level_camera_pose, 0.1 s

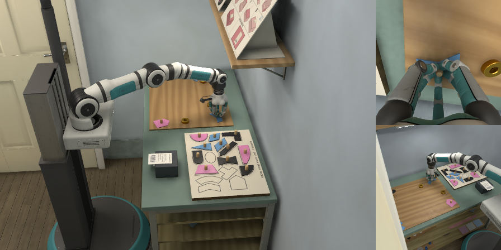R 165 1320 1855, 2 100 0, 59 -1 81, 10, tips 0 -11 146, 13 -4 146, 9 12 146, -8 10 146, -10 -3 146. Base. Camera 1353, 0 60 80, 100 1 0
R541830714502600500559499581010t500500500i500500500m500500500r500500500l500500500 B500500500

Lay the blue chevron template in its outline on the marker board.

R541827714502600500559499581024t500523483i468510473m480472473r520472472l531510472
